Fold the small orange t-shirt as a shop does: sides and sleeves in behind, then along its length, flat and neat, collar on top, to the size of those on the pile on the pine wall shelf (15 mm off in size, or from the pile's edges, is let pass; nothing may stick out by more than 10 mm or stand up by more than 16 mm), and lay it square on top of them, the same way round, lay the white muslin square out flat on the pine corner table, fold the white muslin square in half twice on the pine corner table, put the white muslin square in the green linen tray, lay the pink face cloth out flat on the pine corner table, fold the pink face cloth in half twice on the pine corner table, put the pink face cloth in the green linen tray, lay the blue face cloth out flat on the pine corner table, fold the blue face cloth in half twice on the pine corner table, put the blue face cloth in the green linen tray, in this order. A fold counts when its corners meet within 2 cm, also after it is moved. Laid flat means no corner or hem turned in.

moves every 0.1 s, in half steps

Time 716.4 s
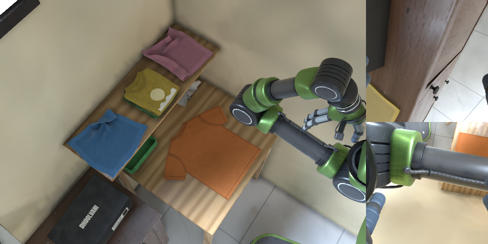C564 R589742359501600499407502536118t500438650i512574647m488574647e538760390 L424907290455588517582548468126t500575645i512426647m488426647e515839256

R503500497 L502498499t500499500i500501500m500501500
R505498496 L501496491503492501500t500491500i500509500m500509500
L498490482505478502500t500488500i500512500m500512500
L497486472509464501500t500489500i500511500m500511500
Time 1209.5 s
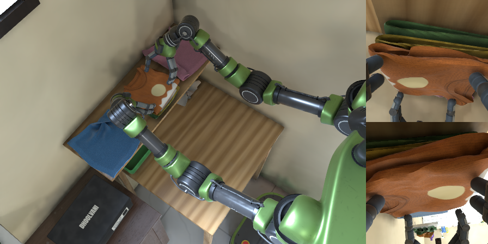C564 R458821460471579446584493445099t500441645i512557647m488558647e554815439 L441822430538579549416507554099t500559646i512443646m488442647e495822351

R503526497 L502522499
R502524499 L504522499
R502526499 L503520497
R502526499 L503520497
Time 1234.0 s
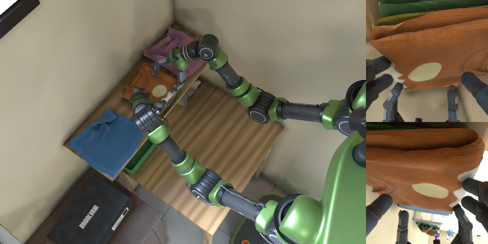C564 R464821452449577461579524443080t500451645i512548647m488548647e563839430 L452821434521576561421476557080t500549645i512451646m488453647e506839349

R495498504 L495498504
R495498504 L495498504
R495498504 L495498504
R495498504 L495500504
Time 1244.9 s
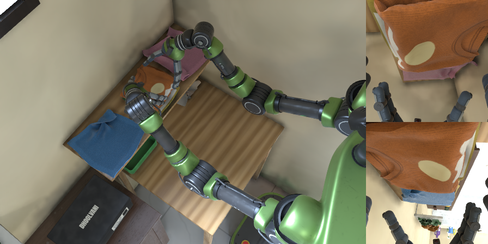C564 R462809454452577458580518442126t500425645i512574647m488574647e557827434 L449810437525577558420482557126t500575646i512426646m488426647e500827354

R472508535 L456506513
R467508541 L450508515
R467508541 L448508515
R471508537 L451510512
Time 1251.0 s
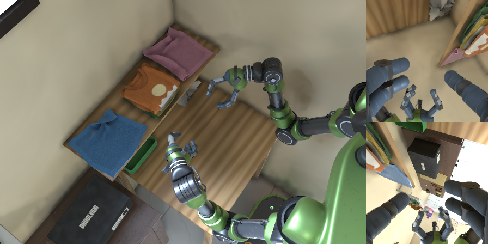C564 R514815427432562460572547449040t500471645i512528646m488528646e597865416 L484815386517561578428454552039t500529646i512472646m488472647e526865316

B460498500
B467499500
B482500500
hold
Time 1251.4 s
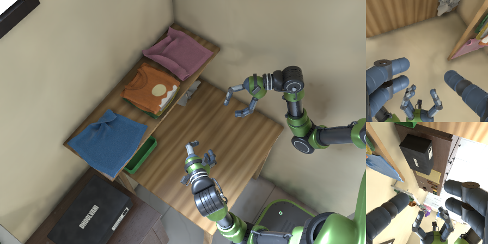C564 R529813417431561461572548449040t500471645i512528646m488528646e608865408 L500813376516560578429452551040t500529646i512472646m488472647e538865309

hold
hold
hold
hold
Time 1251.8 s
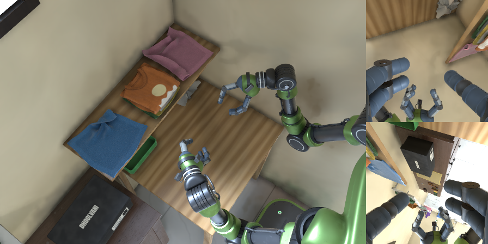C564 R525815420432561460572547449040t500471645i512528646m488528646e607865409 L495815379516561578428453551040t500529646i512472646m488472647e537865309

hold
hold
hold
hold
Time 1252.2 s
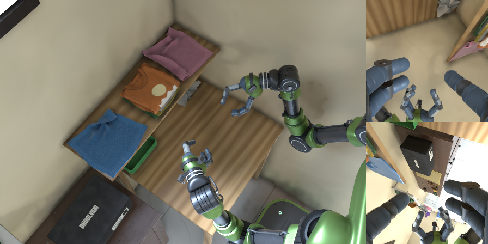C564 R526814419432561460572547449040t500471645i512528646m488528646e608865409 L497814378516560578428453551040t500529646i512472646m488472647e537865309

hold
hold
hold
hold
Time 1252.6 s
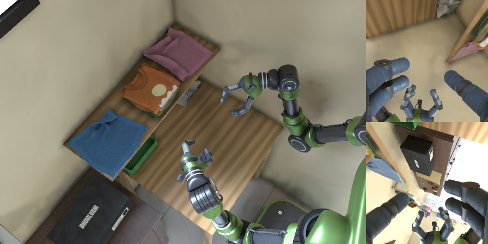C564 R526814419432561460572547449040t500471645i512528646m488528646e608865409 L497814378516560578428453551040t500529646i512472646m488472647e537865309

R499498498501498502500
R494494496502498506500
R490488491504494511500
R486480484506492517500
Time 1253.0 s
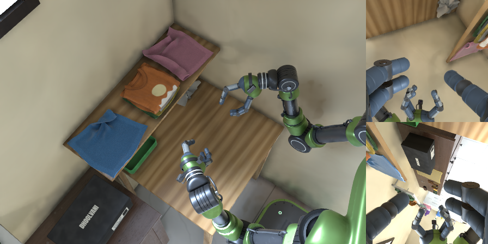C564 R525813418430559460571550451040t500471645i512528646m488528646e608865408 L497815378516561578428453551040t500529646i512472646m488472647e537865309

R482470479508488523500
R476462474510488530500
R473454471510486537500
R472446467510486543500
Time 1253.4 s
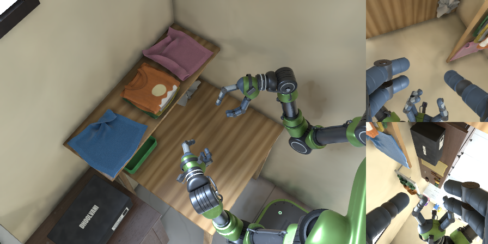C564 R521807414425550458565563459040t500471645i512528646m488528646e608866407 L497814378516560578428453551040t500529646i512472646m488472647e537865309

R471436465509486550500
R475428464506488555500
R478418467504490560500
R484412472500494563500
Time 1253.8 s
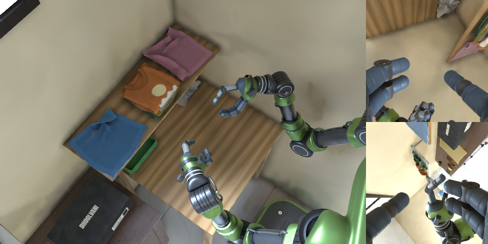C564 R516795409416528454547581465040t500471645i512528646m488528646e609867404 L497814378516560578428453551040t500529646i512472646m488472647e537865309

R490406478495500567500
R497404491488506570500
R504404505481512568500
R510410524472518567500
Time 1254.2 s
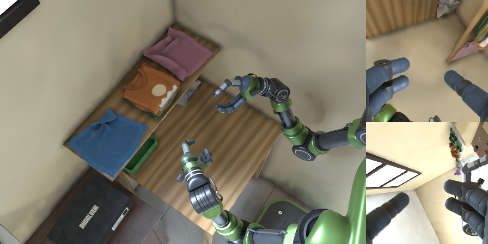C564 R515780408411494456514590460040t500471645i512528646m488528646e611869400 L497814378516560578428453551040t500529646i512472646m488472647e537865309

R517420543466524562500
R521436562457532555500
R521458581448538547500
R523484598441542537500
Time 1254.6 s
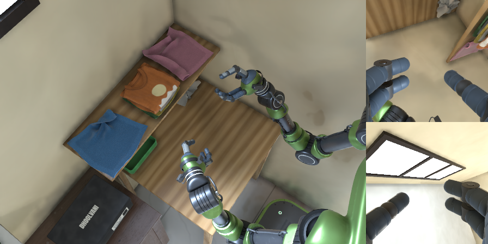C564 R518769418412460476480578441040t500471645i512528646m488528646e614871396 L497814378516560578428453551040t500529646i512472646m488472647e537865309

R520510609436544528500
R515544618429546516500
R509578619425546502500
R505612614423544490500
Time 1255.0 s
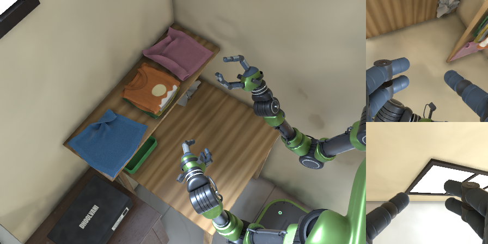C564 R520776437415450514458550424040t500471645i512528646m488528646e617872392 L497814378516560578428453551040t500529646i512472646m488472647e537865309

R503642601421542480500
R501666584422538469500
R502684563423534461500
R505696540425530454500
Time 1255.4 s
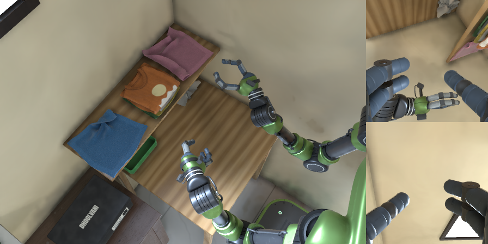C564 R520802451415476547448525418040t500471645i512528646m488528646e621874389 L497814378516560578428453551040t500529646i512472646m488472647e537865309

R508702518428524450500
R511706502431520445500
R514712491433516440500
R519720487435512433500
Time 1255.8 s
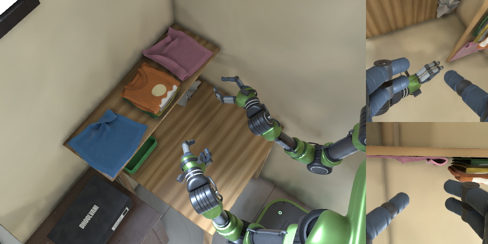C564 R521835452421520557444510418040t500471645i512528646m488528646e624875387 L497814378516560578428453551040t500529646i512472646m488472647e537865309

R522724484438508430500
R530714481441506431500
R537692477446504436500
R541662471453502444500
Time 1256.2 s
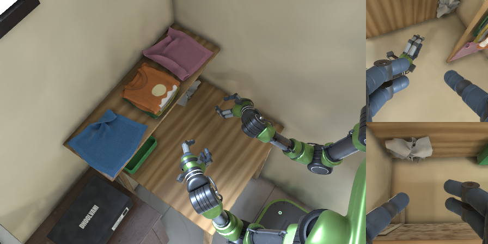C564 R526870449437563547444505418040t500471645i512528646m488528646e624875387 L497814378516560578428453551040t500529646i512472646m488472647e537865309

R538628470460500452500
R535596473469500464500
R525564481478500474500
R517538488
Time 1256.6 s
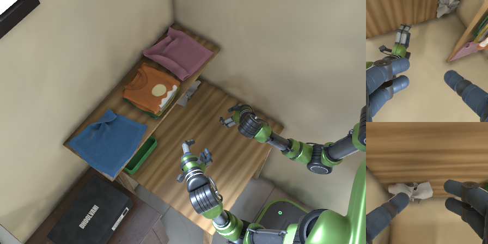C564 R531885445451580535444503417040t500471645i512528646m488528646e624875387 L497814378516560578428453551040t500529646i512472646m488472647e537865309

R509518495493500492500
hold
R504500499
hold
hold
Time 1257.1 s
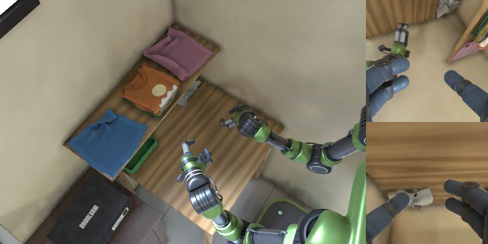C564 R531887445453582533444502417040t500471645i512528646m488528646e624875387 L497814378516560578428453551040t500529646i512472646m488472647e537865309

hold
R502502499 L502502499
R502514499e498514501 L502514499e500514500
R502530499e498532501 L502530499e498530501
R502548499e500548500 L502548499e500548500
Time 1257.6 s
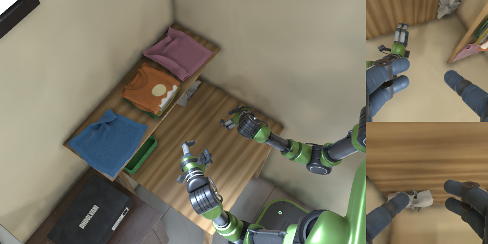C564 R531890445453582533444502417040t500471645i512528646m488528646e624876387 L497817378516561578428453551040t500529646i512472646m488472647e538867309

R502564499e502556499 L502562499e508560497
R502566499e502558499 L502566499e508562497
R502562499e500558500 L504562499e506560498
R502558499e500558500 L504560499e502558499
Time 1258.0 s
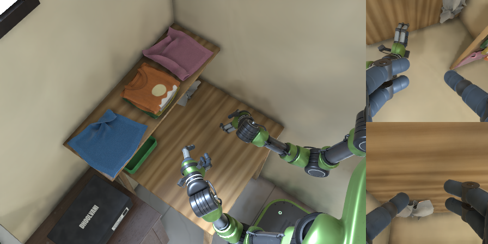C564 R531900445453582533444502417040t500471645i512528646m488528646e624885387 L497828378516560578428453551040t500529646i512472646m488472647e539876309

R502556499e498558501 L504556499e498558501
R502558499e498558501 L503558501e498558501
R502556499e498558501 L503556501e499558503
R502554499e498558501 L502554499e496556501
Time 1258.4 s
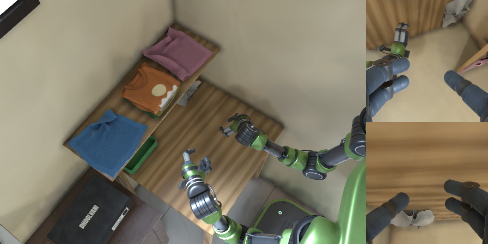C564 R531909445453582533444502417040t500471645i512528646m488528646e624894387 L497837378516560578428453551040t500529646i512472646m488472647e539885309

R502546499e494556502 L502544499e489552506
R502530499e494544502 L502530499e487538506
hold
hold
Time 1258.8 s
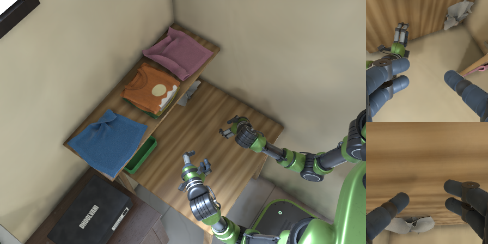C564 R531914445453582533444502417040t500471645i512528646m488528646e624902387 L497842378516560578428453551040t500529646i512472646m488472647e537892309

hold
hold
R486492515497500499500
R470484531
R455476543497502497500 L502500499
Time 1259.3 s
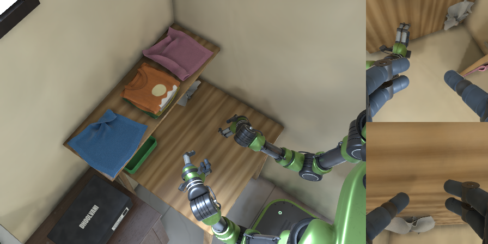C564 R530913446454582533444502417040t500471645i512528646m488528646e621901388 L497842378516560578428453551040t500529646i512472646m488472647e537892309

R450474546496502495500
R449470549494502496500
R451470548494502496500
R451470548
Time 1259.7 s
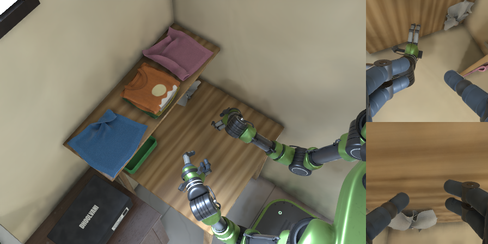C564 R522909454456584531443501417040t500471645i512528646m488528646e610897394 L497842378516560578428453551040t500529646i512472646m488472647e537892309

R451472548497502497500
R449474549497502497500
R448478547497502497500
R448484547497502497500
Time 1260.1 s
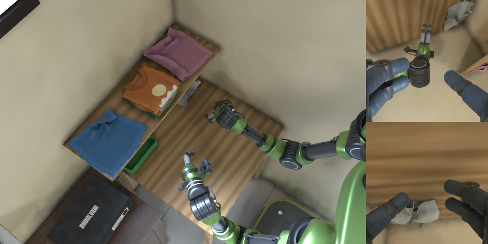C564 R513905461458586530443500418040t500471645i512528646m488528646e600892399 L497842378516560578428453551040t500529646i512472646m488472647e537892309

R450490545497502497500
R448494545
R447498543497500499500
R447500543
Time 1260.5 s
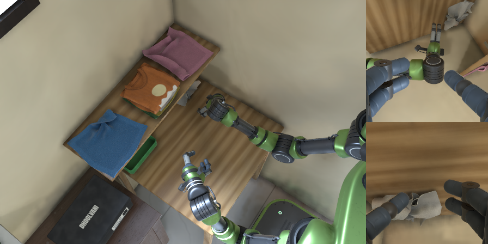C564 R505905469460587529442500419040t500471645i512528646m488528646e591885405 L497842378516560578428453551040t500529646i512472646m488472647e537892309

R449502543497500499500
R449504543499500498500
R447504543499500498500
R446504541
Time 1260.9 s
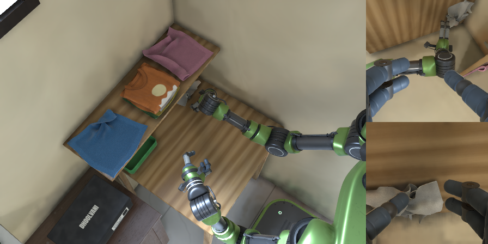C564 R496905475461588528442500419040t500471645i512528646m488528646e584877409 L497842378516560578428453551040t500529646i512472646m488472647e537892309

R450502540499500498500
R465502529
R480500517
hold
